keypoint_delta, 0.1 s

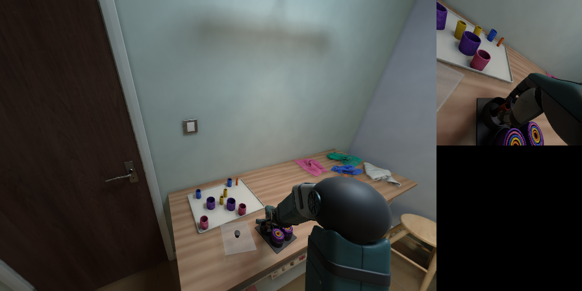R 253 686 495, 1 100 3, 18 -3 98, 13, tips 15 27 124, 15 67 125, 7 42 72. Base. Camera 1530, 0 44 90, 100 0 0

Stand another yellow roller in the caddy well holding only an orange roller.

R490476508501500504498500496t500500500i500500500m499501501 B500500500
